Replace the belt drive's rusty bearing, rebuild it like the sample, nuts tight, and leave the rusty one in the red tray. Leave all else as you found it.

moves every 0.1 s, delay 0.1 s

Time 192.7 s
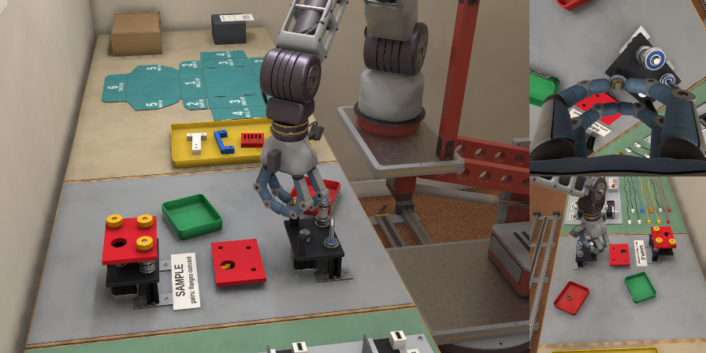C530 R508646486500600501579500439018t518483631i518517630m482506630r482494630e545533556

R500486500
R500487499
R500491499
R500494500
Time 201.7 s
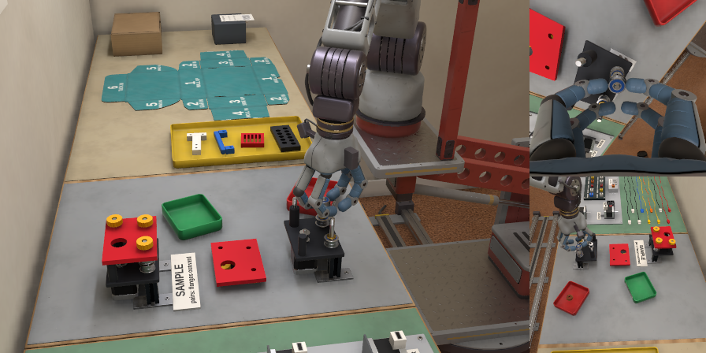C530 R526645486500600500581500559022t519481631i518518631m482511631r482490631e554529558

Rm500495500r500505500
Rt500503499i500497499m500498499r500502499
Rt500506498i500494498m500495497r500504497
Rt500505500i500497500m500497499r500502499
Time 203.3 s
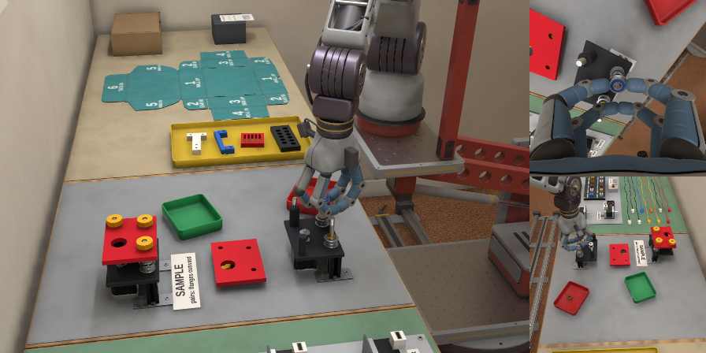C530 R526645486500600500581500559018t519484631i518518631m482506630r482495630e554529558

R500491500
R500493500
R500495499
R501494494500497500500
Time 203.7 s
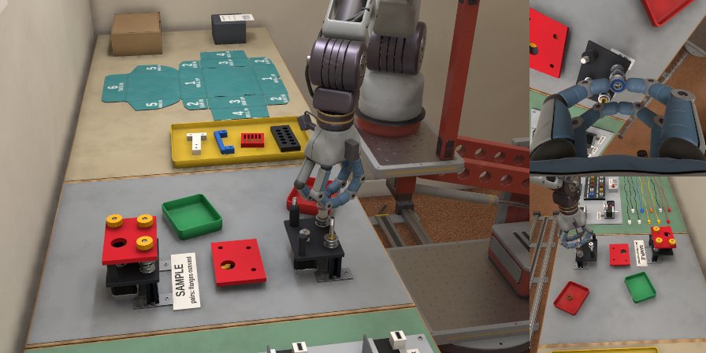C530 R526641486500600500581500559018t519484631i518518631m482506630r482495630e554528560

R503493487500494500500
R505495478500490500500
R506498473500486500500
R506502473500486500500
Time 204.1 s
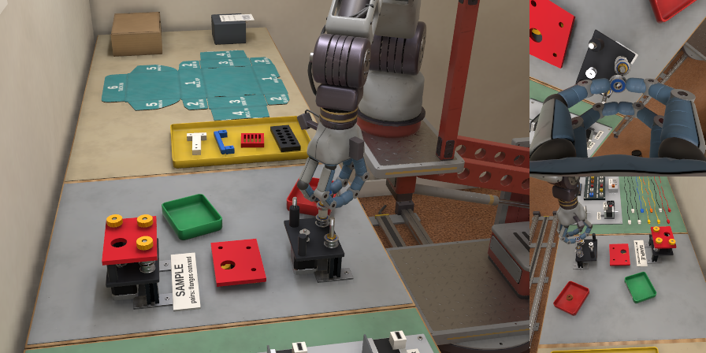C530 R527639481500600500576500565018t519484631i518518631m482506630r482495630e555529558

R505504477500489500500
R503506485500493500500
R501507493
hold
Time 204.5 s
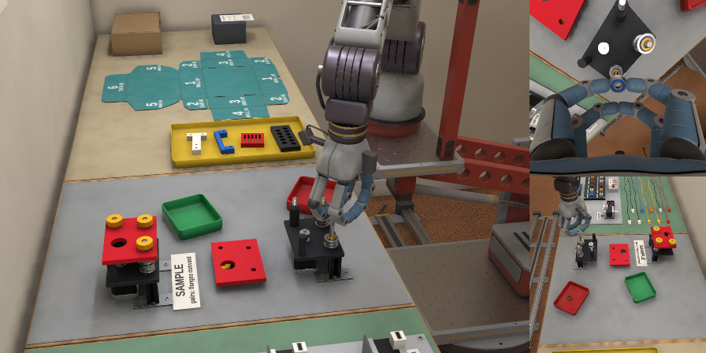C530 R529640472500600501564500577018t519484631i518518631m482506630r482495630e555534551

R500502500
hold
hold
hold
R500500500500499500500
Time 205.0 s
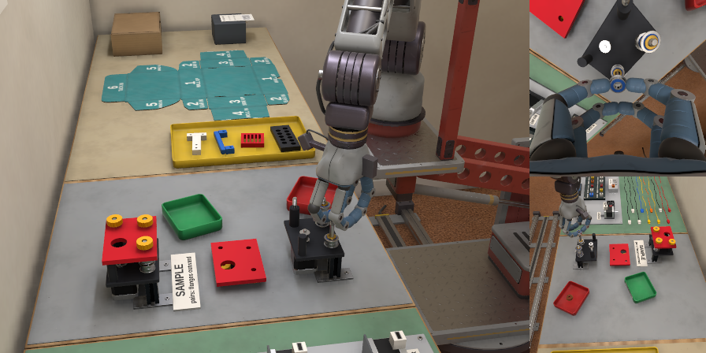C530 R529642471500600500564500577018t519484631i518518631m482506630r482495630e555535550

R500502500500498500500
R500503500500498500500
R500503500
R500502500
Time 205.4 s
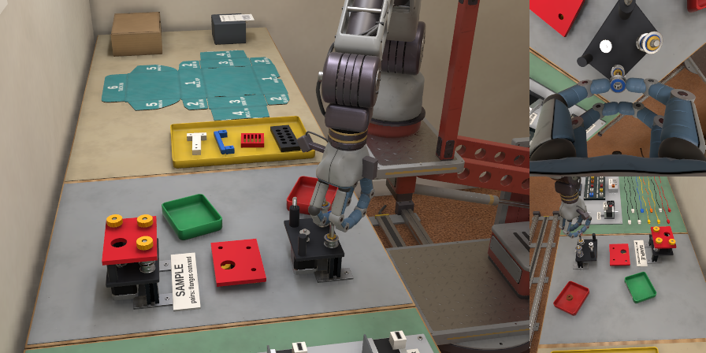C530 R529642471500600500562500578018t519484631i518518631m482506630r482495630e555535550

R500502500
R500502500
R500502500
R500502500
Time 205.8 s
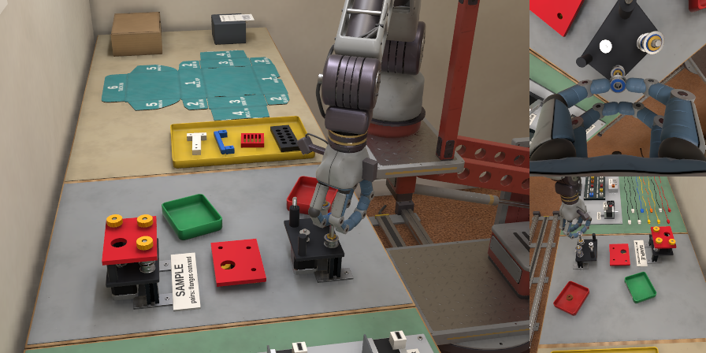C530 R529643471500600500562500578018t519484631i518518631m482506630r482495630e554535549

hold
hold
hold
R500504500
R500509501
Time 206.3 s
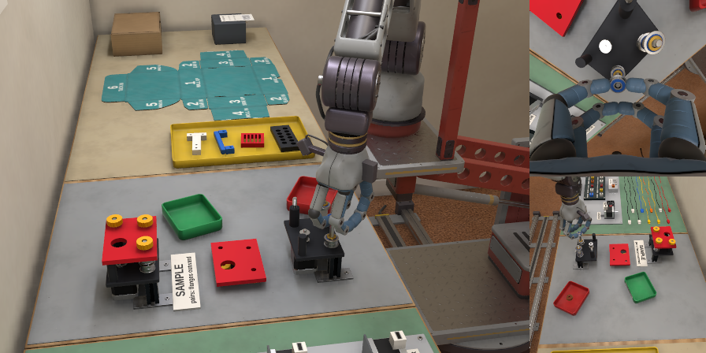C530 R529644471500600500562500578018t519484631i518518631m482506630r482495630e554535549

R500514501
R500515500
R500515500
R500511500t500505497i500492496m500493496r500507496
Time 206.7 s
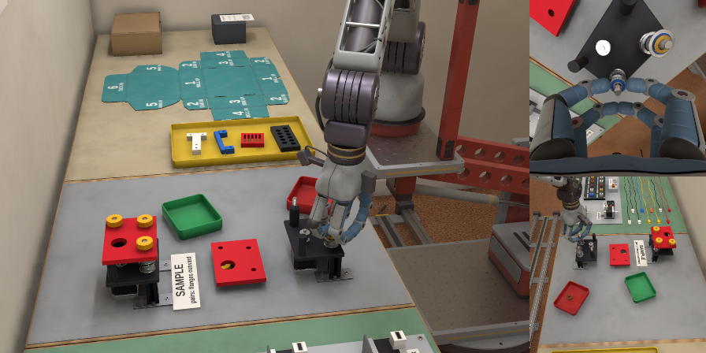C530 R529650471500600500562500578018t519484631i518518631m482506630r482495630e554537547

R500505500t500502499i500497499m500498499r500502499
Rt500499500i500501500m500501500r500499500
R500500500
Rt500499500i500501500m500501500r500499500
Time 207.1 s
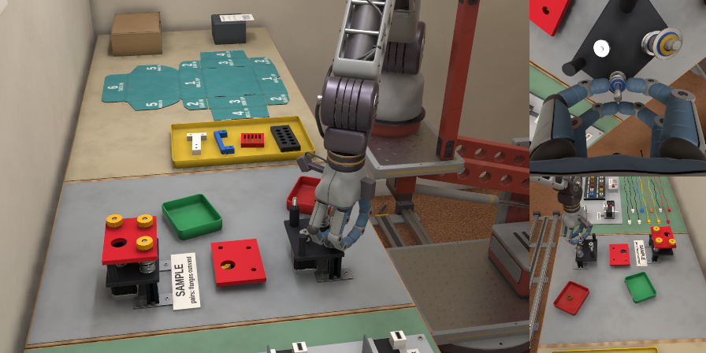C530 R529652471500600500562500578018t519484631i518518631m482507631r482494630e553538546

Rt500499500i500501500
Rt500496500i500503500m500503500r500497500
Rt500494500i500506500m500508500r500492500
Rt500494500i500507500m500513500r500487500
Rt500498499i500504499r500488500
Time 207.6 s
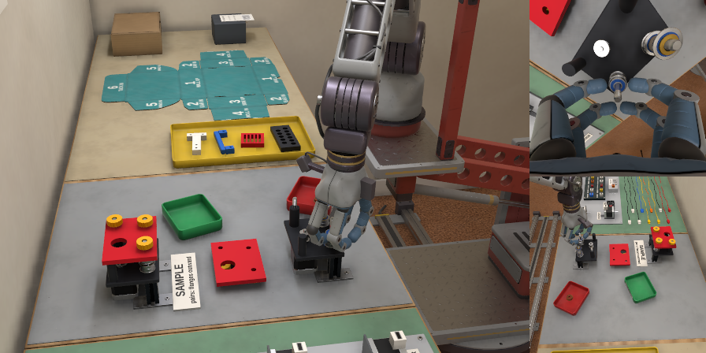C530 R529652471500600500562500578028t519478631i518522631m482512631r482489631e553538546

Rt500501499i500501499
Ri500498499
hold
Ri500497500
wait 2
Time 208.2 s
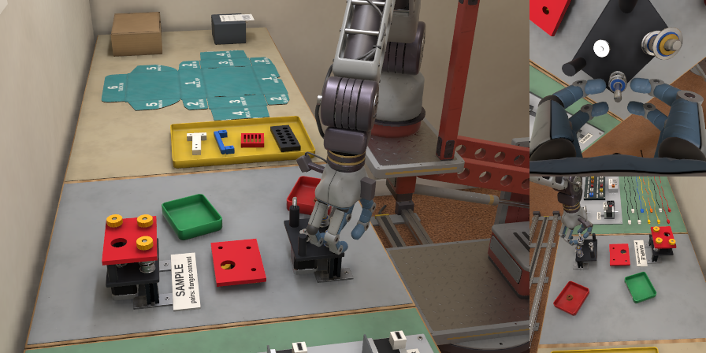C530 R529652471500600500562500578029t519478630i518523630m482521631r482479631e553538546

R500494500
R500488500
R500478500
R500473501
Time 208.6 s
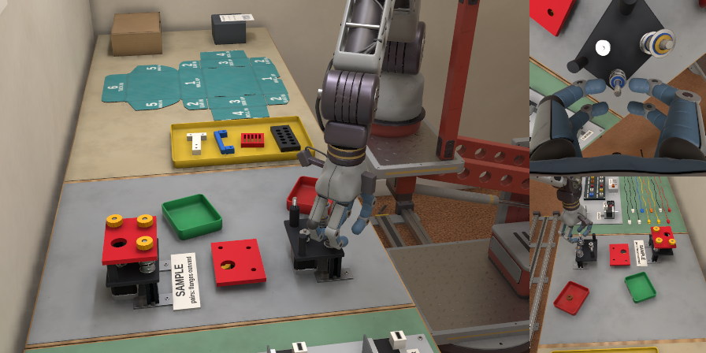C530 R529648471500600500562500578028t519478630i518522631m482521631r482479631e554537547

R499475507500503500500
R497484515500508500500
R495492525500513500500
R493498530500516500500
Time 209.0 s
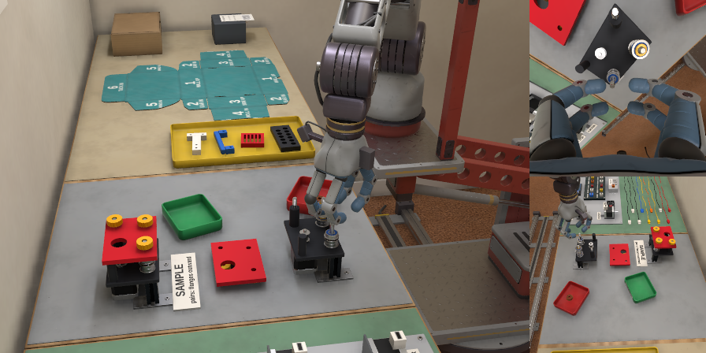C530 R528640474500600500566500575028t519478630i518522631m482521631r482479631e555532553

R494505527500515500500
R495511520501511500500
R498514511
R499515504500502500500
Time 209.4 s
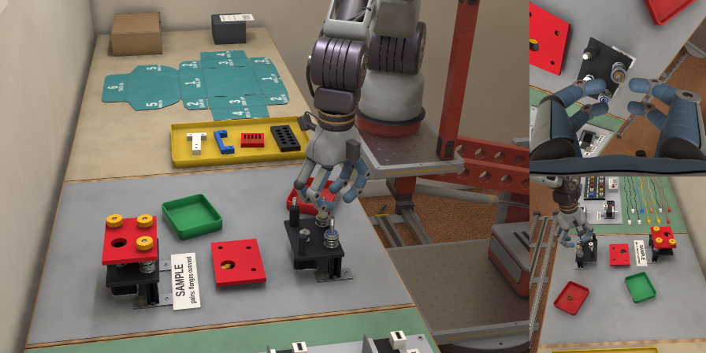C530 R526642486500600500581500559028t519478630i518522631m482521631r482479631e554528559

R500512500
R500509500
hold
hold
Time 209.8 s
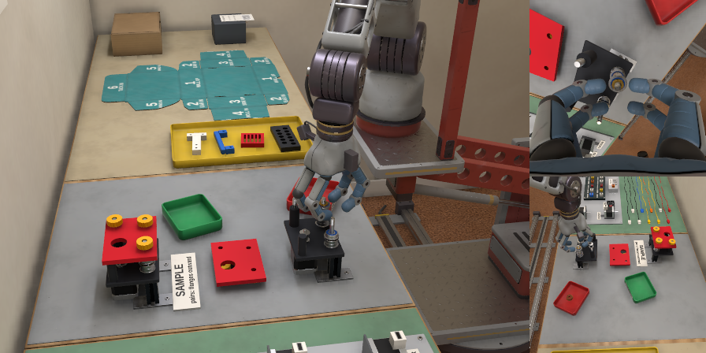C530 R526647486500600500581500558028t519478630i518522631m482521631r482479631e553529558

Rt500501500i500498500m500498500r500502500
Rt500505500i500495500m500495500r500505500
Rm500495500
Ri500495500m500495500r500505500
Rt500500501i500498500m500495500r500505500
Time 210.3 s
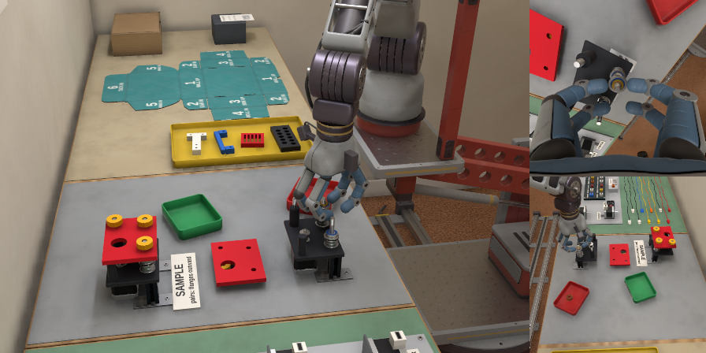C530 R526647486500600500581500559021t519482630i518518631m482518631r482482631e553529558

Rt500498500i500501500m500495500r500505500
Rm500495500r500505500
Rm500495500r500505500
Rt500499500i500499500m500495500r500505500
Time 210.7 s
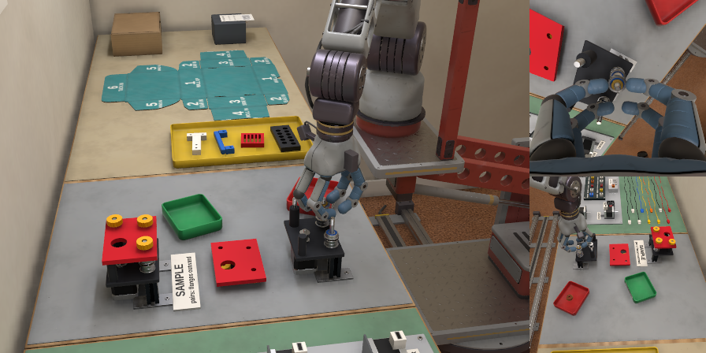C530 R526647486500600500581500559022t519481630i518518631m482512631r482488631e553529558

Ri500499500m500495500r500505500
Rm500495500r500505500
Rt500503500i500498499m500498499r500501499
Rt500506499i500495498m500496497r500503497
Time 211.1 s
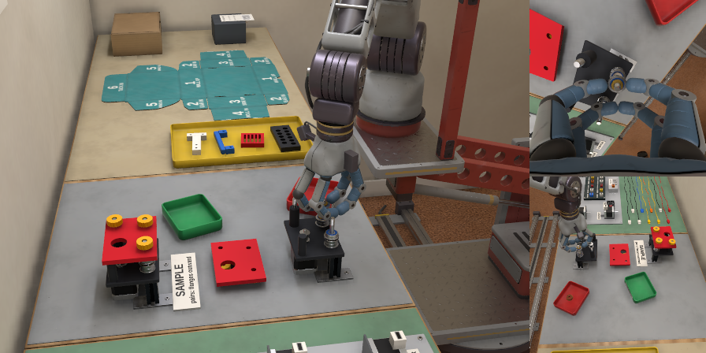C530 R526647486500600500581500559022t518480630i518518631m482507631r482493631e553529558

Rt500506498i500494497m500496496r500504496
Rt500505498i500494498m500495497r500505497
Ri500493498
hold
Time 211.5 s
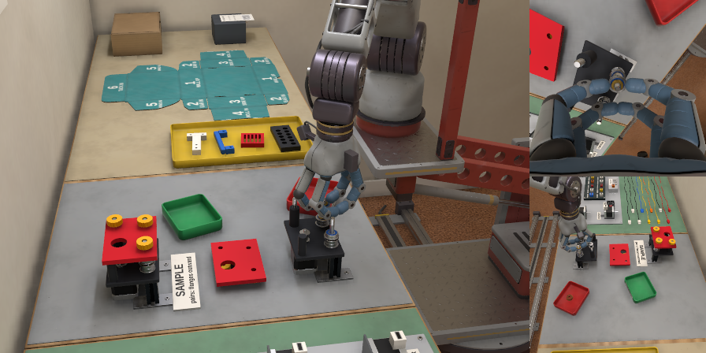C530 R526647486500600500581500559018t519483630i518517630m482506630r482493629e553529558

hold
R500498500i500494497
R500495500
R500489500
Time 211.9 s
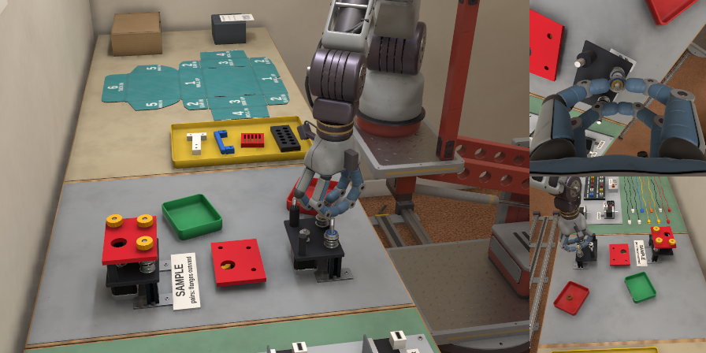C530 R526646486500600500581500559018t519483631i518517631m482506630r482494629e554529558

R500486500
R500488500
R500492500
R500494500
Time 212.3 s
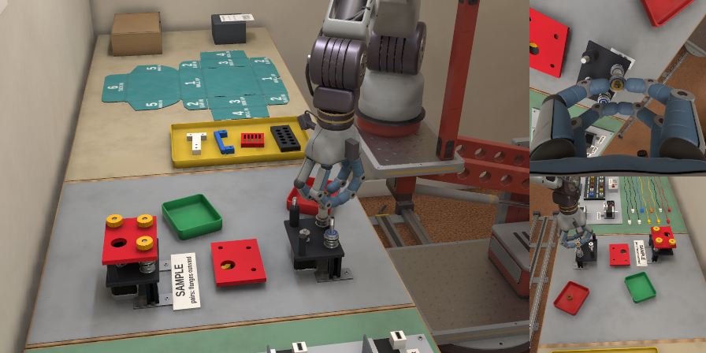C530 R526641486500600500581500559018t519483631i518517631m482506630r482494629e554527560

R500495499
R501494493500499500500
R502493487500498500500
R504495478500496500500
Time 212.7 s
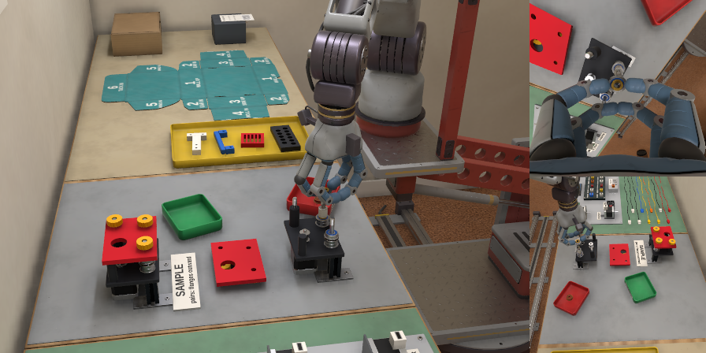C530 R526638484500600500581500559018t519483631i518517631m482506630r482494629e555527560

R505498472500494500500
R506502472500495500500
R504505476500496500500
R503507485
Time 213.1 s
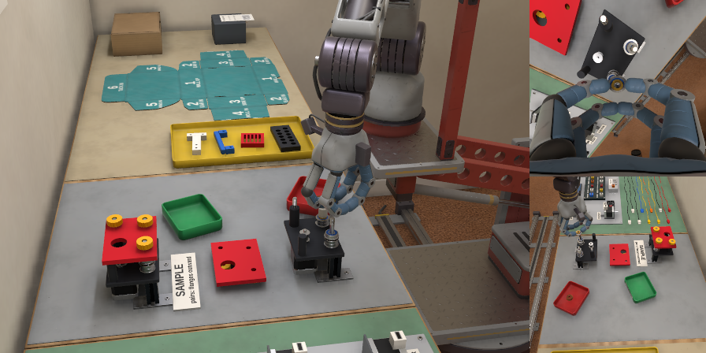C530 R528638474500600500576500565018t519483631i518517631m482506630r482494629e555532554

R501507493
hold
hold
hold
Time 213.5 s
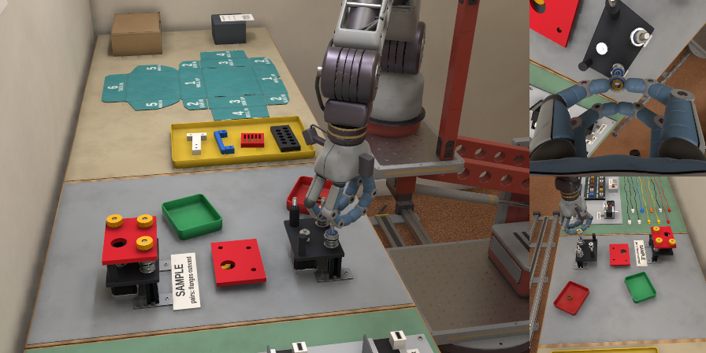C530 R528640471500600500575500566018t519483631i518517631m482506630r482494629e555534550

hold
R500501500
R500503500500502500500
R500504500
R500503500
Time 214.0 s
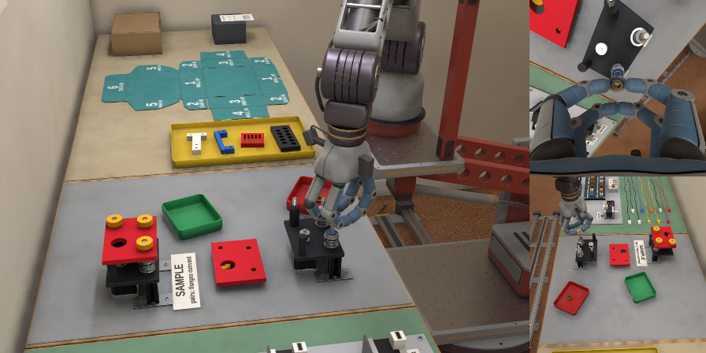C530 R528641471500600500576500565018t519483631i518517631m482506630r482494629e554535550

R500502500
R500502500
R500502500
R500502500
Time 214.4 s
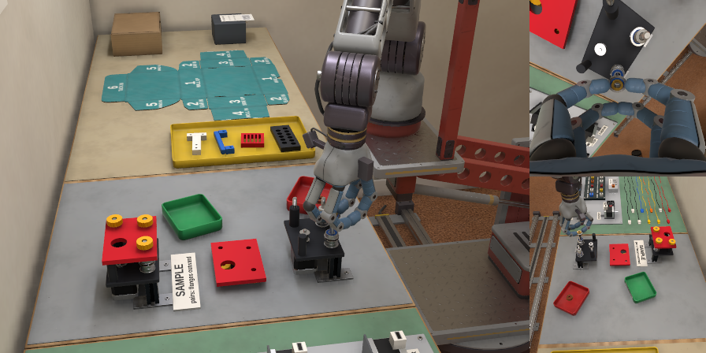C530 R528642471500600500577500564018t519483631i518517631m482506630r482494629e554535550

R500502500
hold
hold
hold
R500503500
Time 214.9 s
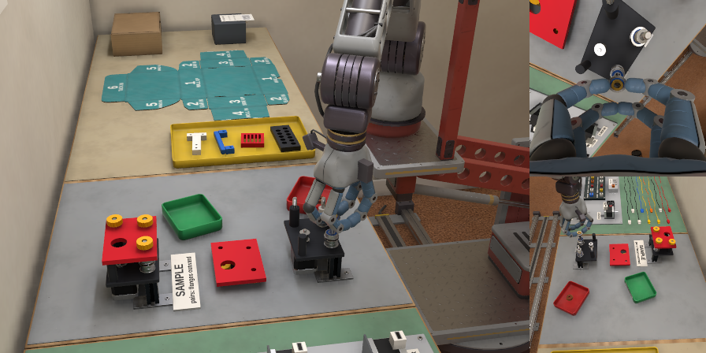C530 R528643471500600500577500564018t519483631i518517631m482506630r482494629e554535549

R500507500
R500511500
R500512500
R500511500
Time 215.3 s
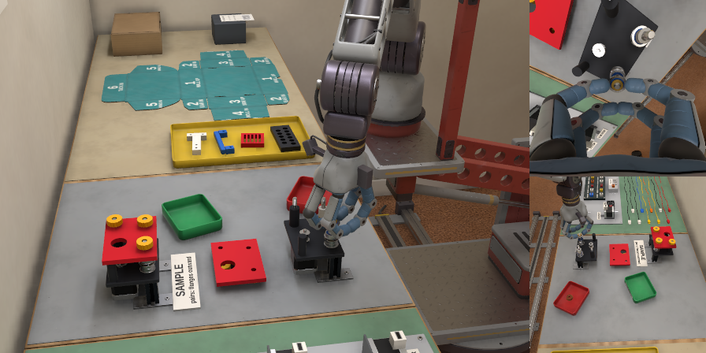C530 R528646471500600500577500564018t519483631i518517631m482506630r482494629e554536548

R500508501t500503499i500495498m500497499r500503499
R500505501t500501500i500498500m500499500r500501500
Rt500499500i500501500m500501500r500499500
hold
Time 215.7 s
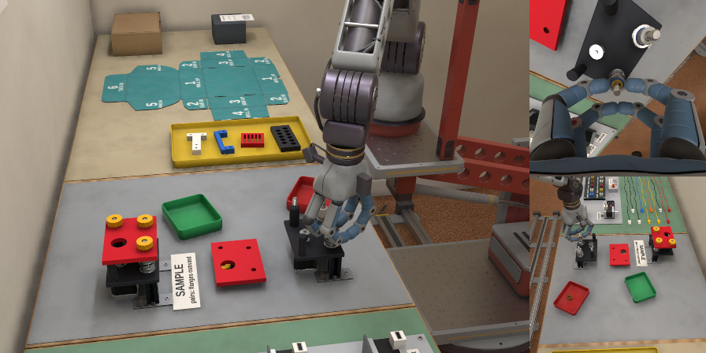C530 R528649471500600500577500564018t519483631i518517631m482506630r482493630e554537547

Rt500498500i500502500
Ri500502500m500501500r500499500
Rt500497500i500504500m500505500r500495500
Rt500495500i500506500m500512500r500488500
Ri500506500m500513501r500488501
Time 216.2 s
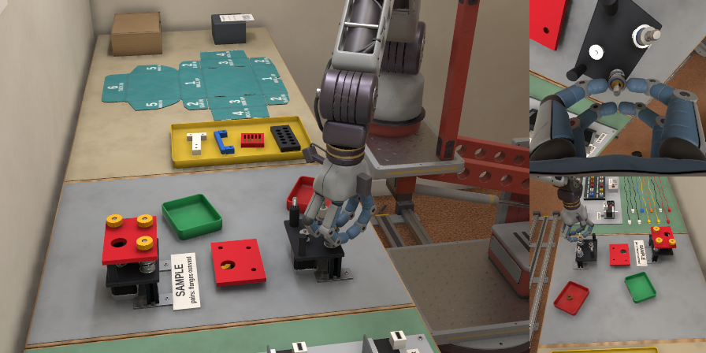C530 R528649471500600500577500564024t519480631i518520631m482509630r482490630e554537547

Rt500499500i500503500
hold
Ri500498500m500502500r500498500
Ri500497500
hold
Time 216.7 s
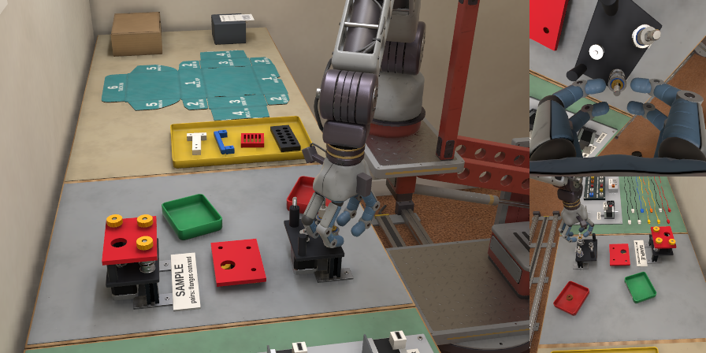C530 R528649471500600500577500564030t519478631i518524631m482521631r482479631e554537547

hold
R500496500
R500491500
R500484499
R499481500500503500500
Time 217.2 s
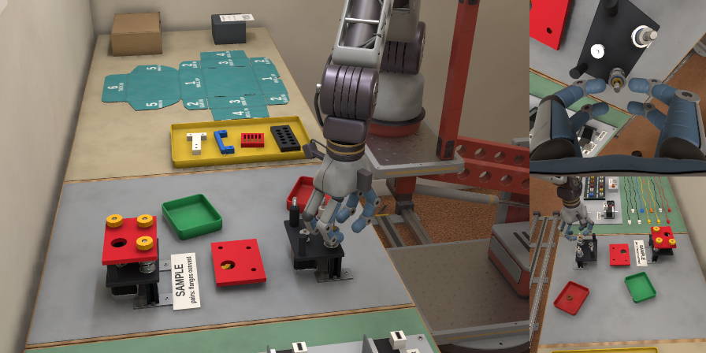C530 R528646471500600500577500564027t519478631i518521631m482521631r482479631e554537548

R492484501500516500500
R485491502500530500500
R481496502500541500500
R480498502500547500500
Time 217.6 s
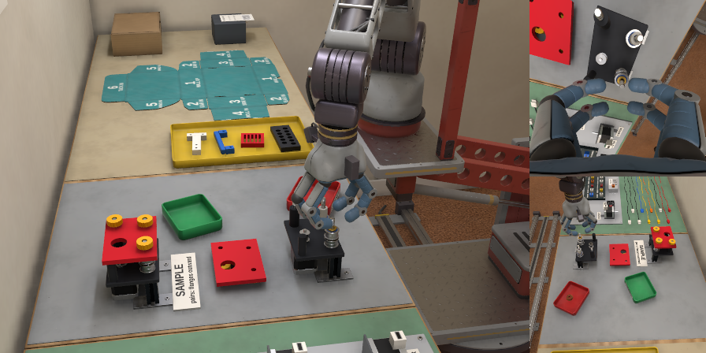C530 R524641471500600500592500539027t519478631i518521631m482521631r482479631e553535550

R480499502500550500500
R482499502500551501500
R483499502501551501500
R484500502501551500500
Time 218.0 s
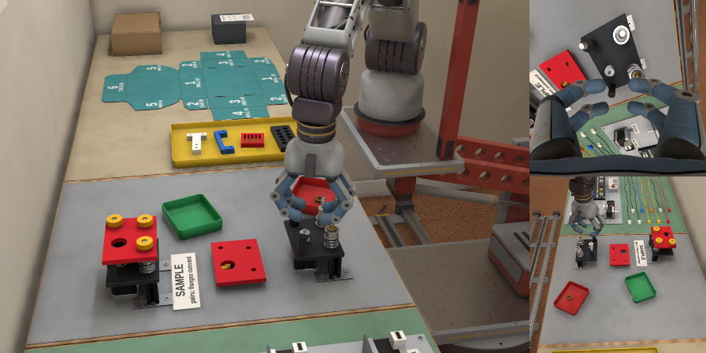C530 R516640472500600500594500467027t519478631i518521631m482521631r482479631e549536551

R485500501500551500500
R485500501500550501500
R486500502500550501500
R486500502500551501500
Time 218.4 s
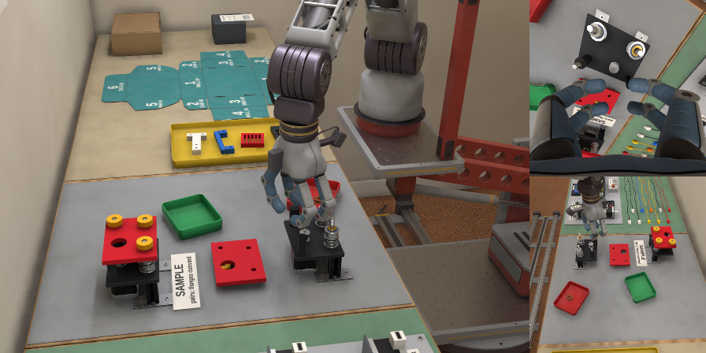C530 R509640473500600500547500412027t519478631i518521631m482521631r482479631e546537550

R486500502500551501500
R486501501500551500500
R486500501500551500500
R486501502500550501500
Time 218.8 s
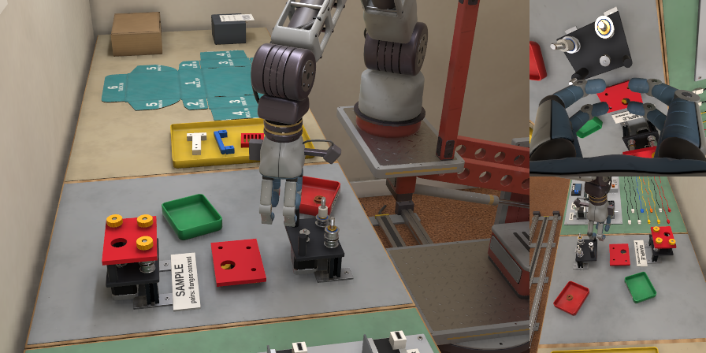C530 R504640474500600500474500403027t519478631i518521631m482521631r482479631e543538550

R486502502500550501500
R487503501500551501500
R486503501500551500500
R486503502500551500500
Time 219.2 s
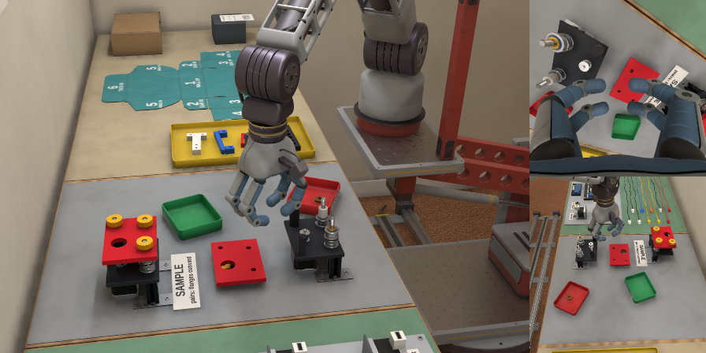C530 R498641474500600500416500446027t519478631i518521631m482521631r482479631e540540550

R486504502500551501500
R487506501500550501500
R486508502500550501500
R486509502500551500500
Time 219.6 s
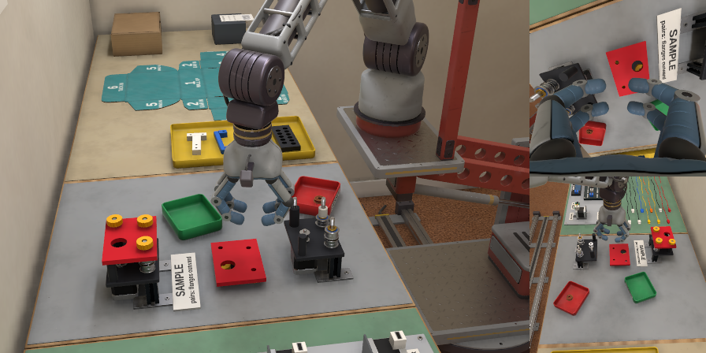C530 R492643475500600500402500518027t519478631i518521631m482521631r482479631e537542549

R488511501500551501500
R489514501500551501500
R491517501500550501500
R493519501500548500500
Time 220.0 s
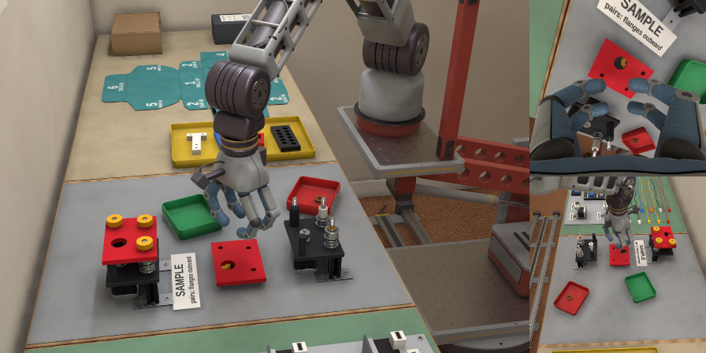C530 R486648476500600500440500580027t519478631i518521631m482521631r482479631e533545548

R496518501500537500500
R498513500500524500500
R500506500500512500500
hold
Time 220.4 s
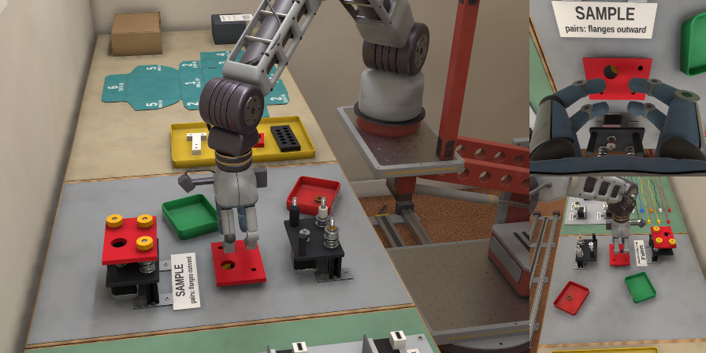C530 R485655476500600500483500599027t519478631i518521631m482521631r482479631e531549546

hold
hold
Rt500498502i500502502m500503502r500498502
Rt500488511i500513511m500513511r500487511
Rt500469517i500532517m500532517r500468517
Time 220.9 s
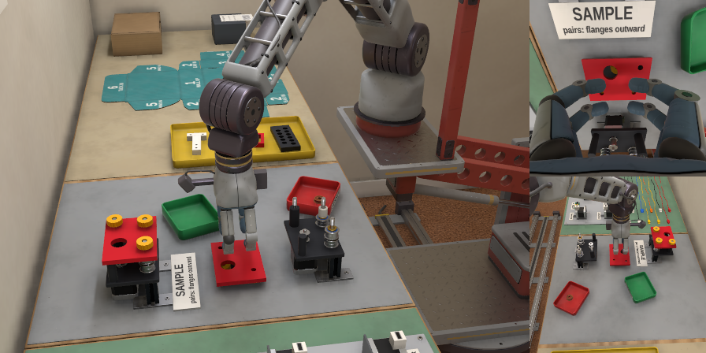C530 R485655476500600500485500599030t519477632i518522632m482522632r482478632e531549546

Rt500458514i500541514m500541514r500459514
Rt500465506i500536506m500536506r500464506
Rt500476499i500525499m500525499r500475499
Rt500489498
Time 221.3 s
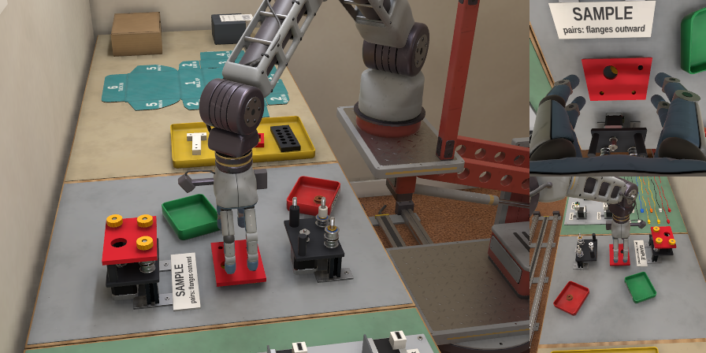C530 R485655476500600500485500599116t519434648i518566648m482565648r482435648e531549546

Rr500494499
hold
R500502500t500503500i500499500m500499500r500501500
R500504500t500508502i500492503m500492503r500509503
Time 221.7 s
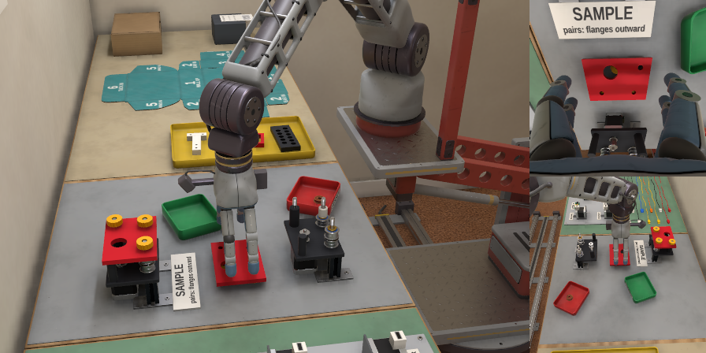C530 R485655476500600500484500599126t519426647i518574647m482574647r482426647e531549546

R500509500t500501500i500499500m500499500r500501500
R500515499t500502500i500496501m500496501r500504501
R500518500t500508502i500487503m500487503r500513503
R500518500t500499499i500501499m500501499r500499499
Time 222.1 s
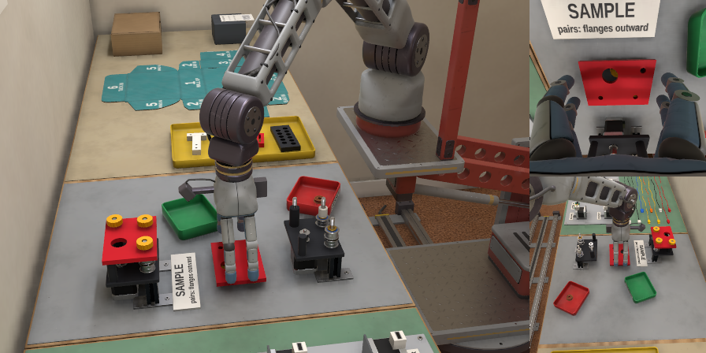C530 R485659476500600500485500599125t519430647i518570648m482570648r482430648e530551545

R500514500
R500509500i500507497m500508497r500492497
Rm500504498r500496498
Rm500501499r500499499
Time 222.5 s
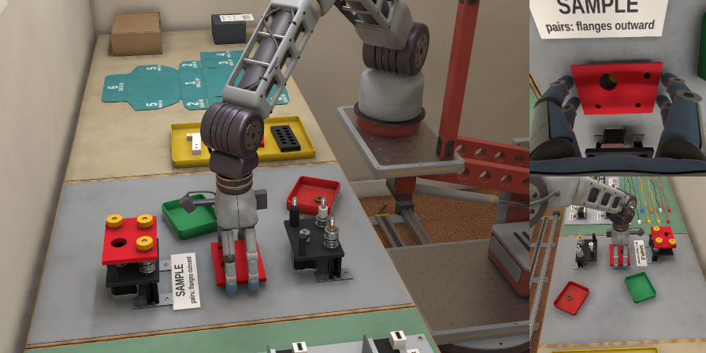C530 R485665476500600500485500599125t519429647i518570647m482571647r482429647e529553543

Rt500505500i500498500m500497500r500503500
Rt500508500i500494500m500493500r500507500
Rt500511500i500491500m500491500r500510500
Rt500508500i500490500m500490500r500505500
Rt500499500i500499500m500499500r500501500
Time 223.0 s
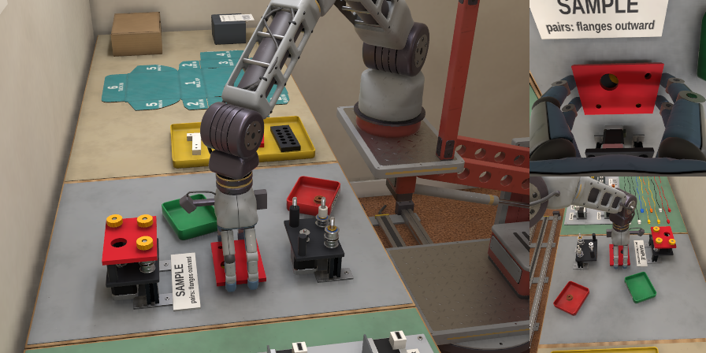C530 R485664476500600500485500599113t519437646i518565646m482565646r482436646e529553543

Rt500503503i500490503m500489503r500511503
Rt500512503i500479503m500479503r500523503
Rt500519503i500471503m500470503r500531502
hold
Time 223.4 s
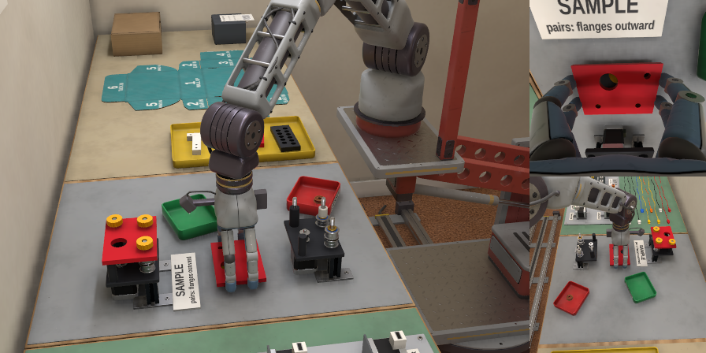C530 R485664476500600500485500599112t519436648i518564647m482563647r482436647e529553543

hold
R500495500
R500489500
R501480500
R502472500
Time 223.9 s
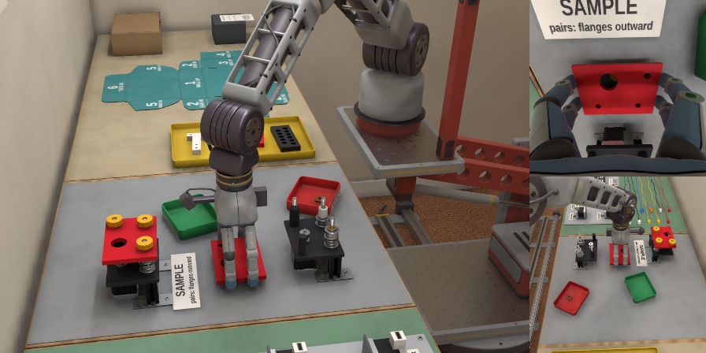C530 R485662476500600500484500599110t519437648i518563647m482563647r482437647e529552544

R505462500
R508456501
R515455503
R523460504
